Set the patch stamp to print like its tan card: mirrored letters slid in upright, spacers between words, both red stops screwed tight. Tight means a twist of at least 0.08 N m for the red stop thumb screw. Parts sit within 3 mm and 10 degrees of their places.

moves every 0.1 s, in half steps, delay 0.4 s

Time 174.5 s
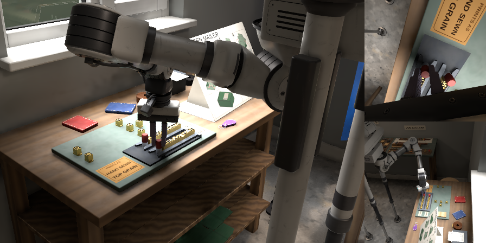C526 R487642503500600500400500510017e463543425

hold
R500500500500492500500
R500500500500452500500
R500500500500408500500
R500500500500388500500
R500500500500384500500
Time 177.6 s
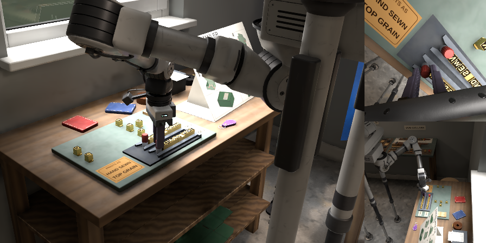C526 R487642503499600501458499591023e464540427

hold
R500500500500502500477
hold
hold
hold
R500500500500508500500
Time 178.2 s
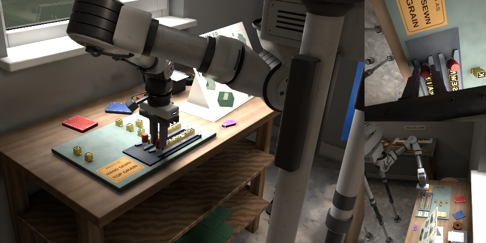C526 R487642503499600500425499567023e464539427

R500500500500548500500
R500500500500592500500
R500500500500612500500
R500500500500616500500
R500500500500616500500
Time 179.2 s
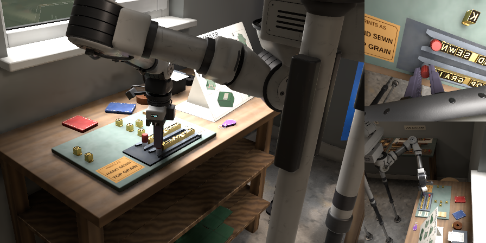C526 R487642503499600501526499597017e464540426

R499500498500616500500
R499500498500616500500
R499500498500618500500
R499500498499618502500
R499500498499616502500
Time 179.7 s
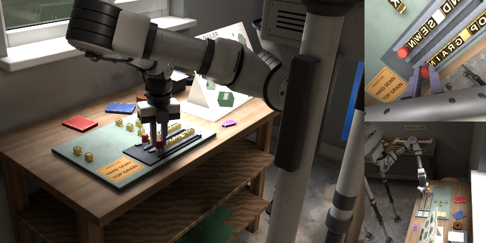C526 R487642503499600501599500512017e464541426

R498500499500616500500
R498500499500616500500
R498500499501616502500
R498500499501618502500
R498500499499618502500
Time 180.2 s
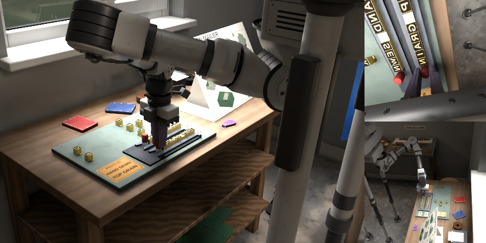C526 R487642503499600501565501424017e464542426

R498500501499616502500
R498500501500616500500
R498500501500618500500
R498500501501618502500
R498500501501616502500
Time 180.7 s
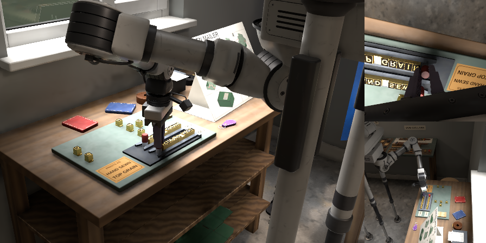C526 R487642503499600501464500407017e463542425

R498500501501608502500
R498500501500570500500
hold
R499500502501504502500
hold
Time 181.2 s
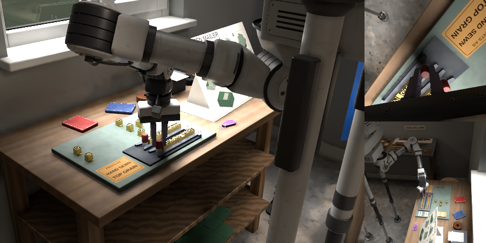C526 R487642503500600501400500497017e463543425

hold
R498500501500498500510
R498500501500498500506
R499500502501500502500
hold
R500500500
hold
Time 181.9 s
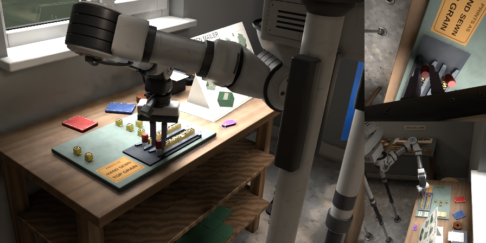C526 R487642503500600500400500509017e463543425

R502500499500492500500
R500500500500454500500
R500500500500412500500
R500500500502392499500
R500500500502388499500
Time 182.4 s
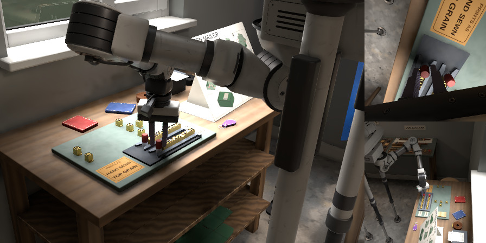C526 R487642503499600500400499507023e463543425

R500500500500388500500
R500500500500388500500
R500500500500388500500
R500500500500388500500
R500500500500388500500
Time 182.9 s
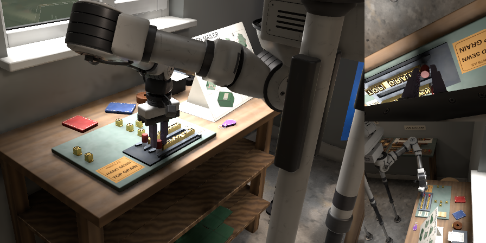C526 R487642503499600501428500431023e463542425

R500500500502388499500
R500500500502388499500
R500500500500388500500
R500500500500388500500
R500500500502396499500
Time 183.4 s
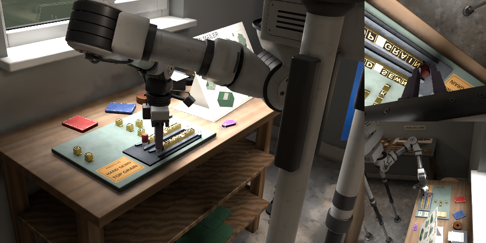C526 R487642503499600501533501406023e464542426

R502500499502434499500
hold
R500500500
hold
R500500500500500500477
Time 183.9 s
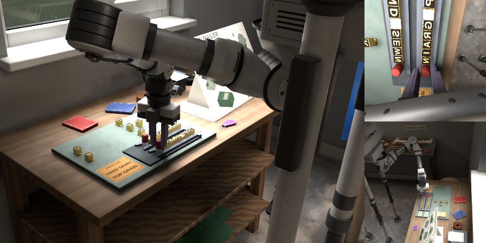C526 R487642503499600501594501465023e464542426

hold
hold
hold
hold
hold
R500500500500508500500
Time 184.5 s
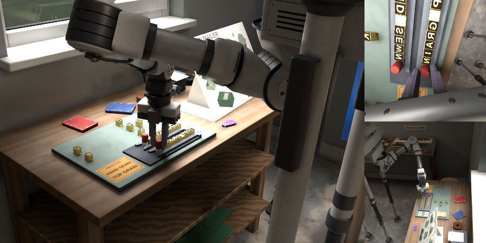C526 R487642503499600501595501469019e464541426

R500500500500544500500
R500500500500584500500
R500500500498604501500
R500500500498608501500
R500500500500608500500
R500500500500608500500
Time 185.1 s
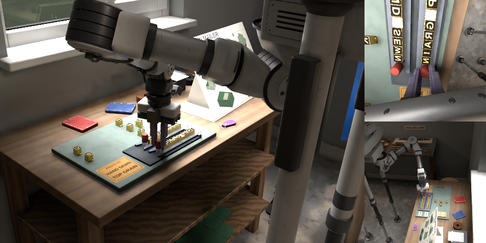C526 R487642503499600501590501456017e464542426

R500500500498608501500
R500500500500608500500
R500500500500608500500
R500500500498608501500
R500500500500608500500
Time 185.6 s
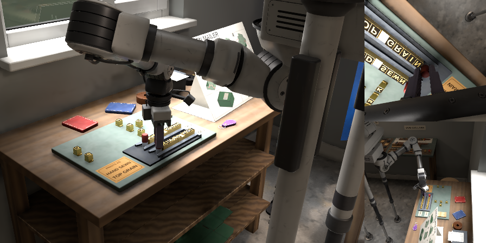C526 R487642503499600501513501401017e464542425

R500500500500610500500
R500500500500610500500
R500500500500602500500
R500500500500564500500
R500500500501526502500
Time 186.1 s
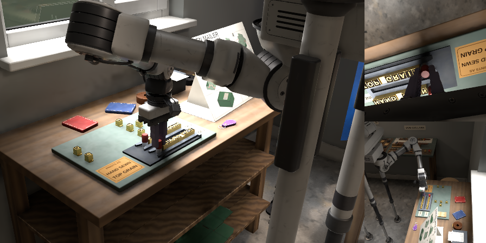C526 R487642503500600501418500443017e463543425

hold
hold
R500500500500500500523
hold
hold
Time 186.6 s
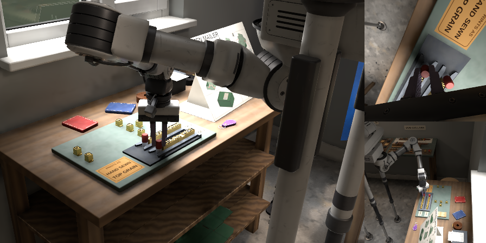C526 R487642503499600501400499499017e463543425

hold
hold
hold
R500496500
R499478498
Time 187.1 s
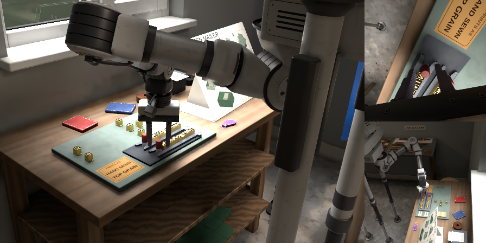C526 R487642503499600501400499499040e463543425

R505456496
R536440489e506490477
R571438481e504498478
R588450474e498516486
R590462473e496514499
R591470475
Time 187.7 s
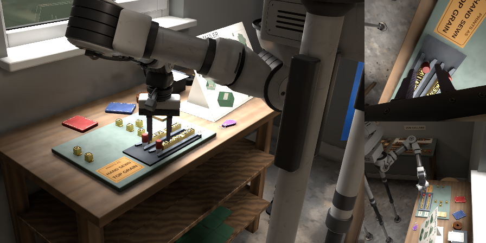C526 R488636502499600501400499499040e464540424

R584476475
R552486485
R517496495
hold
R500502500
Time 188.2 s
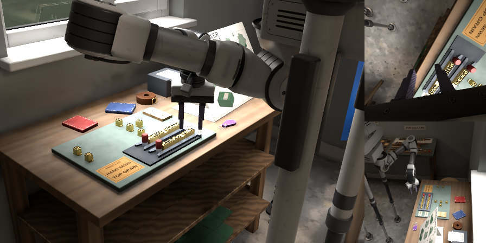C526 R512624496499600501400499499040e464540422

hold
hold
hold
hold
hold
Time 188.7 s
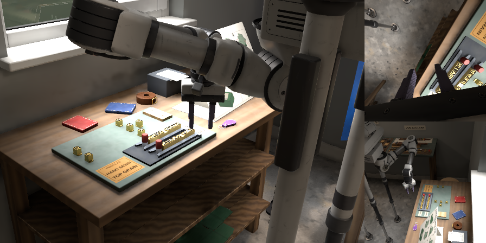C526 R516623494499600501400499499040e464539424

hold
hold
hold
hold
hold
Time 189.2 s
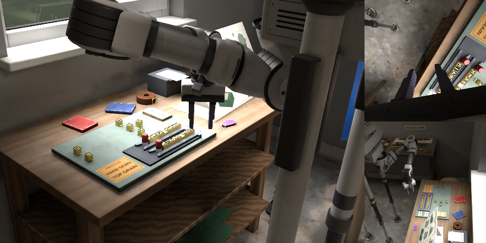C526 R516623494499600501400499499040e464539424

done
